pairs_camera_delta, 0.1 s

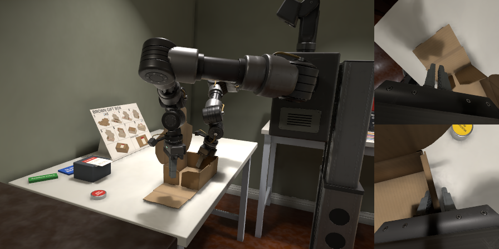R 65 198 1324, -35 83 44, 46 -26 85, 27. L -55 185 981, -3 98 19, -32 -19 93, 8. Base. Camera 476, 4 -98 -19

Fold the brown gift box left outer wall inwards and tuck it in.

R: position x=-2 y=+6 z=+4 rotation rx=+0.7 ry=-0.2 rz=+1.3 | L: position x=-24 y=+24 z=-22 rotation rx=-0.7 ry=+17.2 rz=+3.4 grip=-2 | base forward=+0 left=+0 turn_left=+0.0
